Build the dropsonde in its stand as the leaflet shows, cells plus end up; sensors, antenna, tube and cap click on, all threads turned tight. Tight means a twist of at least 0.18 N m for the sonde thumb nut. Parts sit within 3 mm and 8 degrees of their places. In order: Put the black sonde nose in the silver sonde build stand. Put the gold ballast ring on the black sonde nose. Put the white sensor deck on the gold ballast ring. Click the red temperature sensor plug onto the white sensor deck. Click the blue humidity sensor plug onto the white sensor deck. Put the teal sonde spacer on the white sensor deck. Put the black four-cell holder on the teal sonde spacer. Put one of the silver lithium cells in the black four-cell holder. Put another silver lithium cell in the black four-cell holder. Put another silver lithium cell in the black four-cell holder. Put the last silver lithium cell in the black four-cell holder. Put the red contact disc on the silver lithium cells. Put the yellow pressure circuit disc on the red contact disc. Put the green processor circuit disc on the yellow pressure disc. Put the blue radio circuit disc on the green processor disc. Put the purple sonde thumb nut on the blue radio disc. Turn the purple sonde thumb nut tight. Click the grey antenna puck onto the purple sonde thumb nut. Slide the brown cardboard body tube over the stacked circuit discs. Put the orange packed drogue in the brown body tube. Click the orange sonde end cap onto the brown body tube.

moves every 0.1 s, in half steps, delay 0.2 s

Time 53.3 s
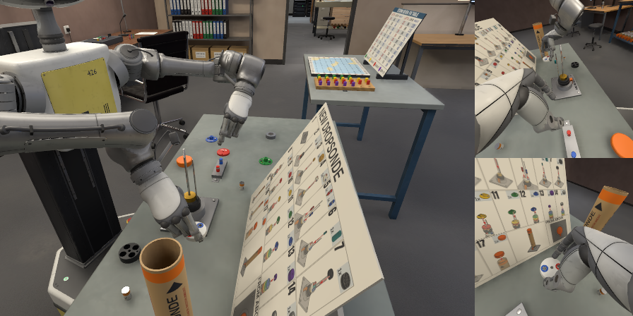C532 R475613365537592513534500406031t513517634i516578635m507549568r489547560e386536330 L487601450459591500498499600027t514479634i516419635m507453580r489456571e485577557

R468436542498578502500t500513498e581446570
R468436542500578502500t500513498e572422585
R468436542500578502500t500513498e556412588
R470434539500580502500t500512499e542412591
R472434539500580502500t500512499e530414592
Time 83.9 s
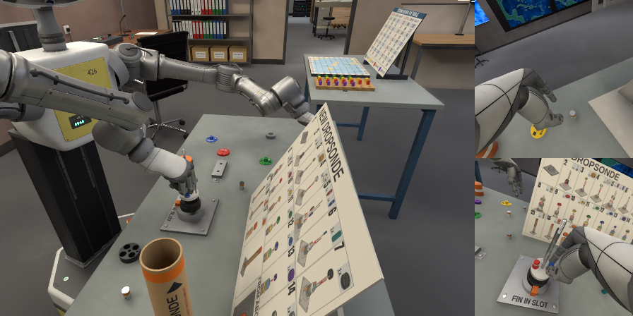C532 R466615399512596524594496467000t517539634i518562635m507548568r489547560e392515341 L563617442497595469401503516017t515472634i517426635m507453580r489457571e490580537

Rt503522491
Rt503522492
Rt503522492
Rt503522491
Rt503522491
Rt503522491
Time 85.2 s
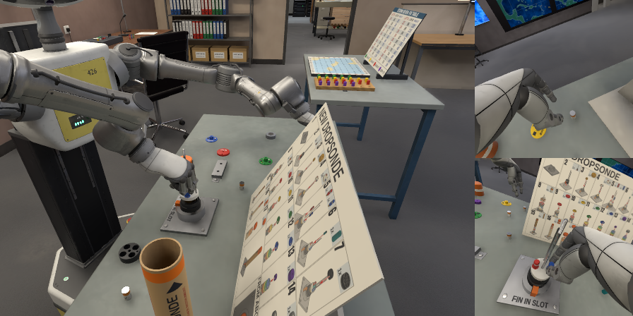C532 R466615399512596524594496467000t517539634i518562635m507548568r489547560e392515342 L563617442497595469401502516017t515472634i517426635m507453580r489457571e490580537

R496506501t504529487
R498510500t504529487
R498512500t504529487
R498518500t504529487
R498522500t504529487
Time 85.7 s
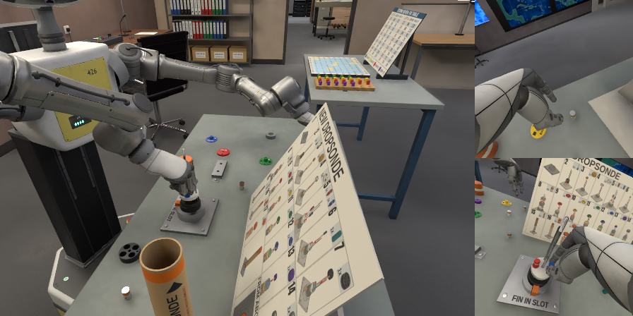C532 R466616399512596524595496468000t517539633i517561635m507548568r489547560e393515341 L563617442497595469401503516017t515472634i517426635m507453580r489457571e490579537

R498522500t503529487
R498522500t503529487
Rt503529487
Rt503529487
Rt503529487
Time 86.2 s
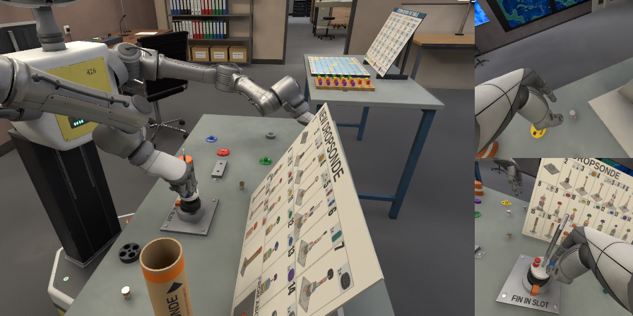C532 R466616399513596524594495467000t517539633i517561635m507548568r489547560e393517341 L562617442497595469401503516017t515472634i517426635m507453580r489457571e490580537

R498518502t503529487
R498512502t503529487
R498504502t501518494i503482493
R498498502t500503499i500497499
R498494502t500500499i500501500e504490507
R498494500t500500499
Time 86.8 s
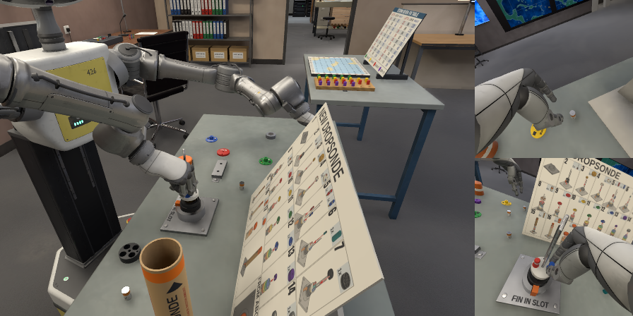C532 R466616399512596524594496467000t517539633i517561635m507548568r489547560e393516341 L563618442497595469401502516017t515472634i517426635m507453580r489457571e490580537

Ri500501500
Rt500500499
R495496495t500498500i500502499
R489494478t500497500i500502499
R484492456500502500500i499503500
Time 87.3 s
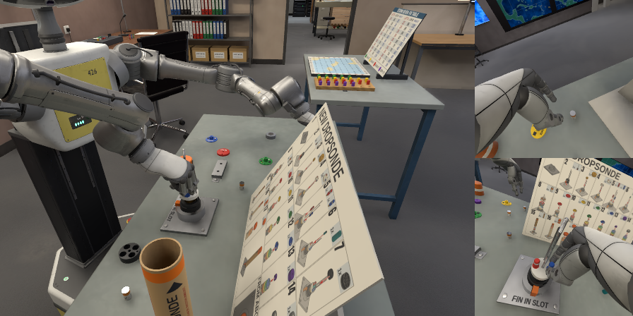C532 R466615399512596524594496467003t516537633i517564635m507548568r489547560e392515342 L563617442497595469401503516017t515472634i517426635m507453580r489457571e490580537

R478490435500506500500t499494501i499507501m500499505r500498505
R476494419502512500500
R478502409502522500500m500499508r500499506e441506472
R480508400502528500500t500498500i500502500r500499506e448510477
R480510400500530500500t500499500m499501504r500499505e450512478
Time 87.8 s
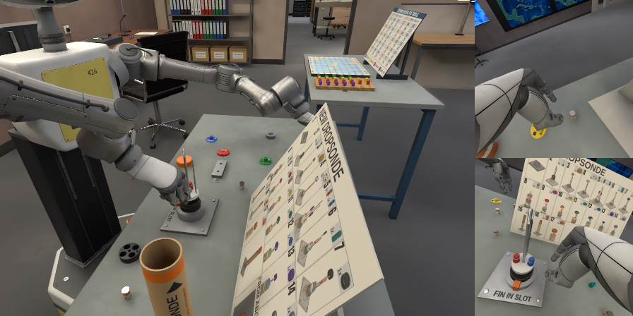C532 R462614386513596524593496463012t515531634i516571635m507547572r489545564e380514336 L563617442497595469401502516017t515472634i517426635m507453580r489457571e490580537

R480510400500532500500m499500502r500499504e455514481
R481510402502532500500m500500502e460516484
R481508404500530500500m500500502e462514486
R483508412500526498500m500500502e471512490
R486506425500524498500m500500502
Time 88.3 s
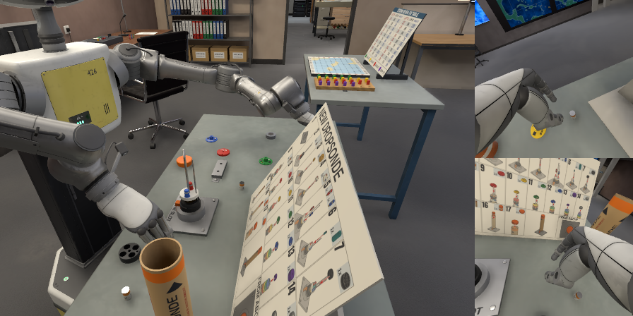C532 R457616358520596521579497438015t515529634i517573635m507547578r489543571e365517330 L563617442497595469401502516017t515472634i517426635m507453580r489457571e490580537

R488504445500518500500
R493502467500510500500
R497500486
R498498498498502500500
hold
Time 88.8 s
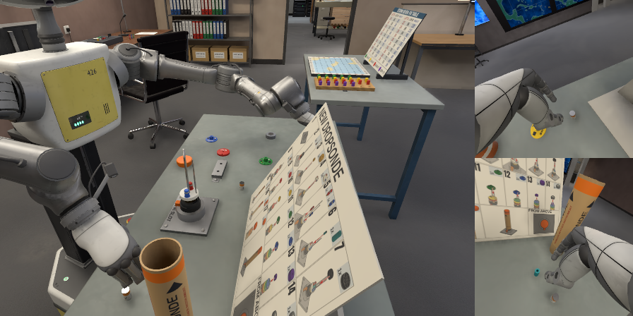C532 R454618340524595518566497425015t515529634i517573635m507547580r489543571e358520328 L563617442497595469401503516017t515472634i517426635m507453580r489457571e490580537

hold
hold
hold
R499498504
hold
hold
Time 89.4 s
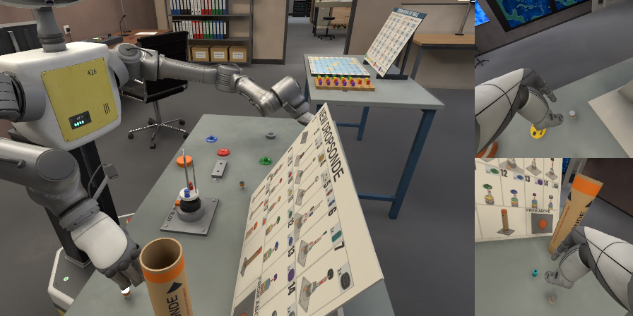C532 R454618339524596517565497424015t515529634i517573635m507547580r489543571e358520328 L563617442497595469401503516017t515472634i517426635m507453580r489457571e490580537

R500498502
hold
hold
R503510505
R510526510
R517540513
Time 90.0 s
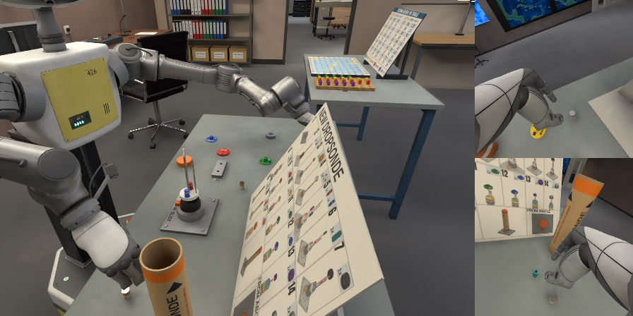C532 R454618340524596517565497424015t515529634i517573635m507547580r489543571e358520328 L563617442497595469401503516017t515472634i517426635m507453580r489457571e490580537

R520548516
R517544515
R510538510t500504499i500496499m500500499r500500499
R508532509t500501500i500498500m500501500r501500500
R506528507t501503501i500497501e529518502
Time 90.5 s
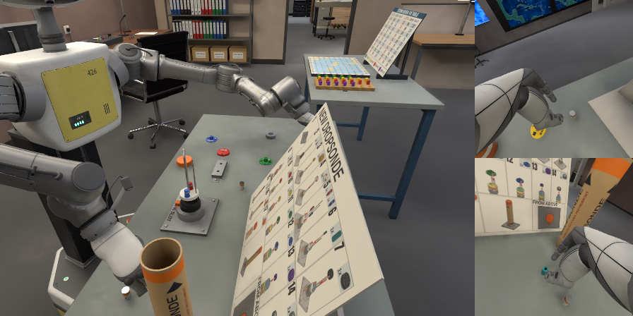C532 R459629343524596517566497425015t515529634i517573635m507547580r489543571e368526327 L563618442497595469401502516017t515472634i517426635m507453580r489457571e490580537

R503518505i500498501m500500501r500500501
Rt500503500i500495500
Rt501505500i501493500
Rt501505500
Ri501494500
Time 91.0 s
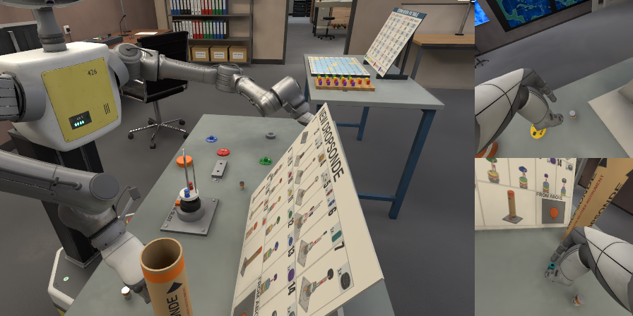C532 R460636344524596517565497424009t516532634i517569636m507547580r489543571e373530327 L563618442497595469401502516017t515472634i517426635m507453580r489457571e490580537

Rt500504500i500494500
Rt500502499i500497499
Rt501508498i501492497m500500498r500500498
Rt501513496i502488495m500500496r500500497
Rt501515495i502486495r500500497
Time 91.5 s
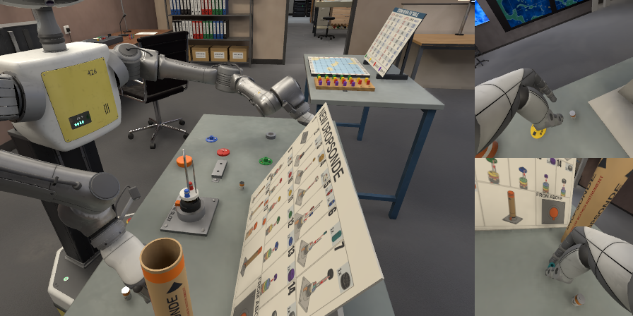C532 R460635344524596517565497424002t516536635i517562637m507547580r489543572e373529327 L563617442497595469401503516017t515472634i517426635m507453580r489457571e490580537

Rt501516494i502485494m500500497r500500497
R498480502t502524491i504477490m500500497r500500497
R499458504t503527489i505474488m500500497r500500497
R499442515t503528489i505473487m500500497r500501497
R500432529500498500500t503527489m500500497r500501497
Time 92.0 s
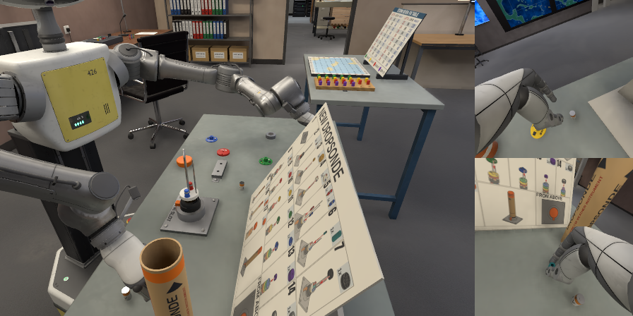C532 R460634344524596517565497424000t516538634i518561636m507547575r489543567e372529328 L563617442497595469401502516017t515472634i517426635m507453580r489457571e490580537

R503426553t503527489m500500497r500501497e504458518
R507422578500496500500t503527488m500500497r500501497e515452523
R510418592500496500500t503528488m500500497e522452528
R509418596500496500500t503527488m500501497r500501498e527452531
R509416596500496500500t502527489r500501499e528450533
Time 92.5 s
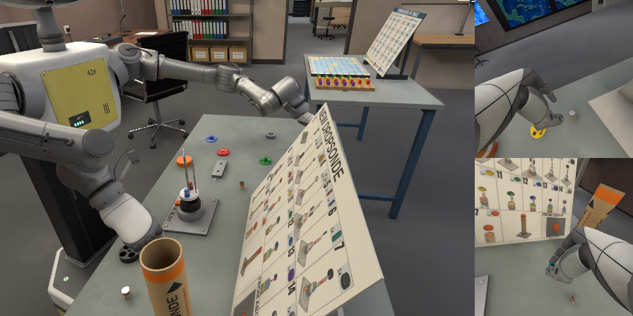C532 R461616355524595517567496426000t517538634i517561635m507547571r489545562e370518331 L562617442497595469401502516017t515472634i517426635m507453580r489457571e490580537

R508416594500496502500t502527489r500501499e528450537
R508416594502496502500t502527489e529450541
R508418594502494500500t502527489e528450543
R508420592t502527489
R506426587500496500500t502527489
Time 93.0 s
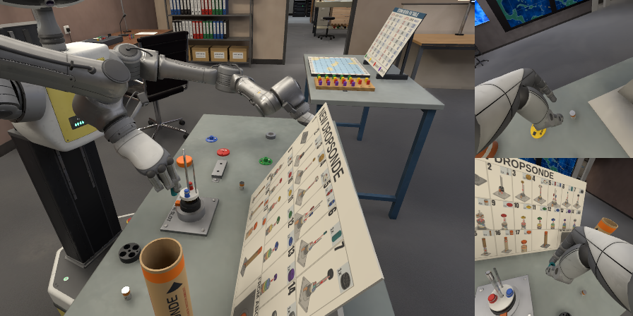C532 R464593380524596518569497428000t517538634i517561635m507548568r489546560e376504341 L563617442497595469401502516017t515472634i517426635m507453580r489457571e490580537

R505440572t502527489
R504460554t502527489
R501488533502498500500t502527489
R499512516t502527489
R499516506t502527489
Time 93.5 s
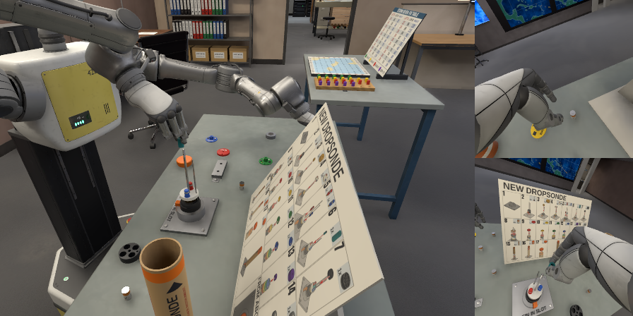C532 R466576401523596518571496430000t517538634i517561635m507548568r489546560e383493352 L563617442497595469401502516017t515472634i517426635m507453580r489457571e490580537

Rt502527489
Rt502527489
R496498499t502527489
Rt502527489
Rt502527489
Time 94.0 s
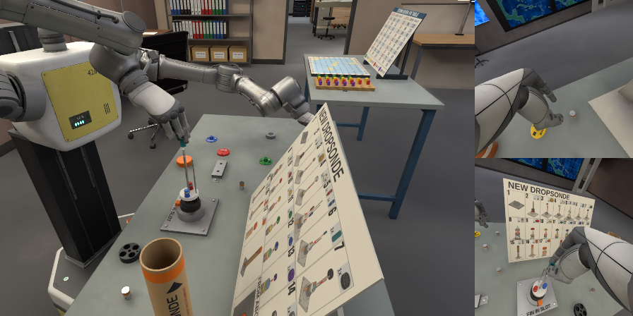C532 R466578404523595519572497430000t517538634i517561635m507548568r489546560e385493353 L563617442497595469401502516017t515472634i517426635m507453580r489457571e490580537

Rt502527489
R497500497t502527489
Rt502527489
Rt502527489
Rt502527489
Rt501527489i505472487
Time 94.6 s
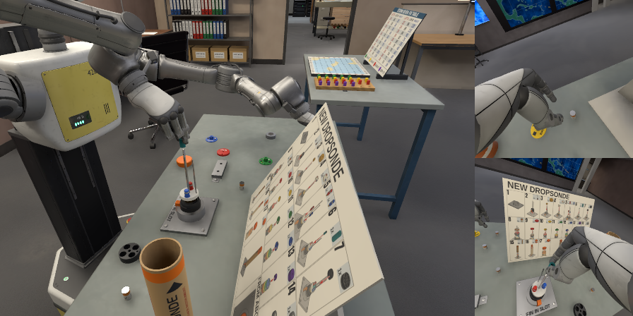C532 R466579403523595519572497430000t517538634i517561635m507548568r489546560e385494352 L563617442497595469401502516017t515472634i517426635m507453580r489457571e490580537

Rt501527489
R497500505498500500500t501527489
R497502507t501527489
R497504505t501527489
R498506500t502527489
R498504498t502527489e505500503
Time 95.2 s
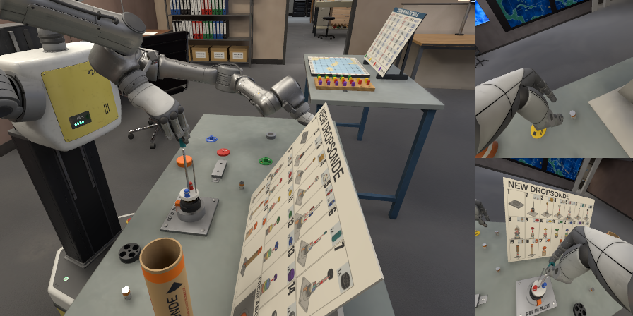C532 R466579404523596518572496430000t517538634i519561636m507548568r489546560e386493353 L563617442497595469401502516017t515472634i517426635m507453580r489457571e490580537

R498504500t502527489
R496504501t502527489
R496504501t502527489
R498504500t502527489
R498504500t502527489
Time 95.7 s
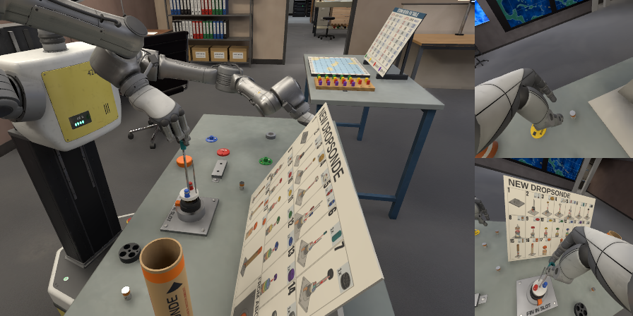C532 R466581404523596518572496430000t517538634i519561636m507548568r489546560e386493354 L563617442497595469401502516017t515472634i517426635m507453580r489457571e490580537

R498506500t502527489
Rt502527489
Rt502527489
Rt502527489
Rt502527489
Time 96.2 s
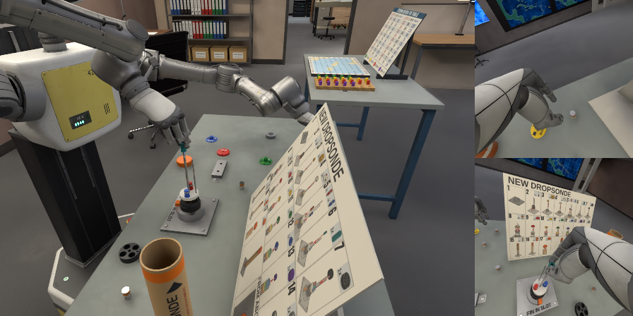C532 R466582404523596519572497430000t517538634i519561636m507548568r489546560e387494354 L563617442497595469401502516017t515472634i517426635m507453580r489457571e490580537

Rt502527489
R498508500t502527489
R496528501t502527489
R496552501t502527489
R498574498t502527489
R500584498t502527489e554542503
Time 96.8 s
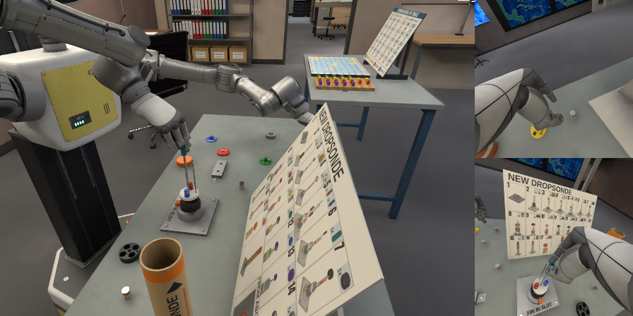C532 R466586404523596518572496430000t517539634i519561636m507548568r489546560e389495354 L563617442497595469401503516017t515472634i517426635m507453580r489457571e490580537

R498586500t502527489e554546505
R496578501t502527489e550548504
R496560501500500500500t502527489e537540502
R496542501t501517494i502483493
R496528501t500503499i500497499
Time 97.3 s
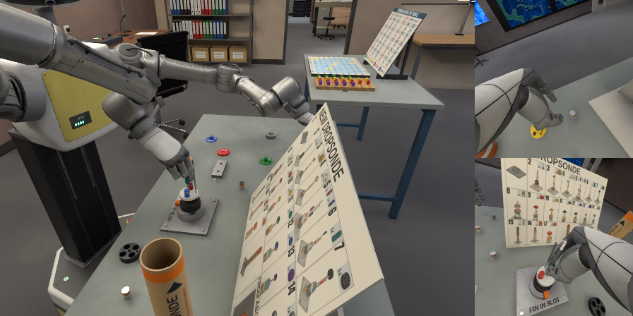C532 R466608404522596519572497430000t517538634i519561636m507548568r489546560e402506354 L563618442497595469401502516017t515472634i517426635m507453580r489457571e490580537

R498518500t500499500i500501500
R498508500
Rt500499500
Ri500500499
Rt500496500i500503500
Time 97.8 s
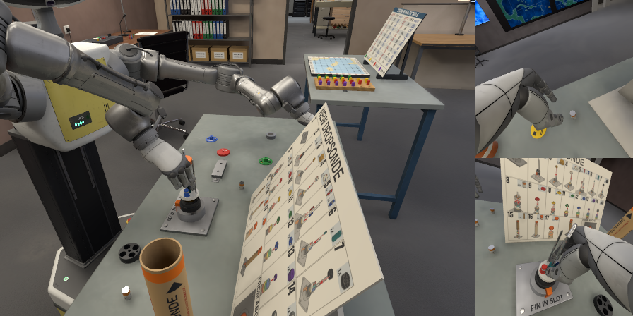C532 R466614404522596519572497430003t516536634i518563636m507548568r489546560e406511355 L563617442497595469401502516017t515472634i517426635m507453580r489457571e490580537

Rt499494500i499507500m500500502r500498504
Rt499495500i498508499m500499508r500497507
Rt500499500i498507499m500499506r500497507
R495492497i498502500m500497506r500499506
R492472493i499499500m500499504r500500504
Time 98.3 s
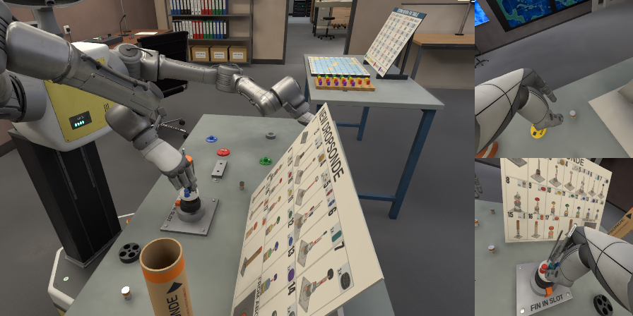C532 R466614404522596519572497430012t515531634i517570635m507547573r489544565e406511355 L563617442497595469401502516017t515472634i517426635m507453580r489457571e490580537

R487458488500502500500t499495500i500502500r500501503
R481458480500510500500t498491500i500506500m499500502r500500502
R476474466502520500500t498489500i500510500m499501502r500500501
R475494452502532498500t498489500i500511500
R472512437502546498500t498489500i500511500m500501502e497510488
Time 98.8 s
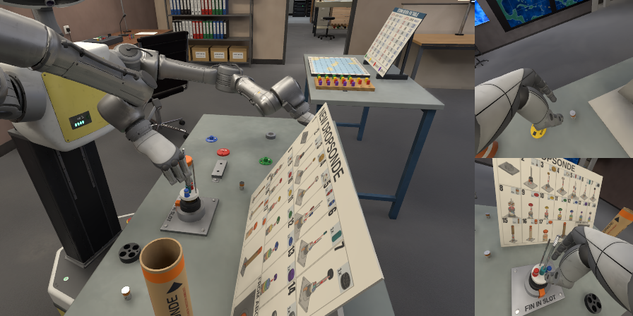C532 R463606400524596518568497427019t514525634i516576635m507546578r489543571e400506353 L563617442497595469401503516017t515472634i517426635m507453580r489457571e490580537

R463524424503560497500t498490500i500510500e501518487
R452528422503568497500e505526485
R438528432502572498500i500503500e510530488
R423528447501574496500e516532490
R411530466501574496500e524534497
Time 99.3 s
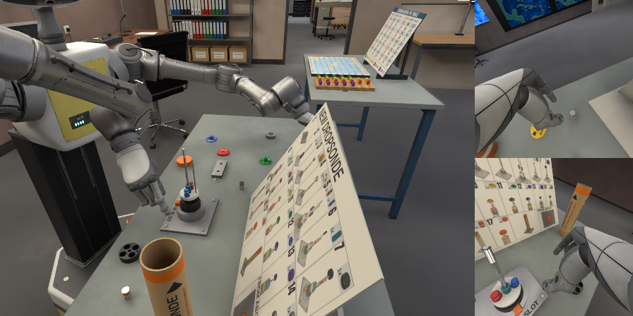C532 R454611382532594507524499403041t512511634i516591635m507547580r489543571e397509348 L563617442497595469401502516017t515472634i517426635m507453580r489457571e490580537

R408528481499570496500
R414524490500562498500
R427520495500550498500
R448514497498536498500
R465510499498524500500
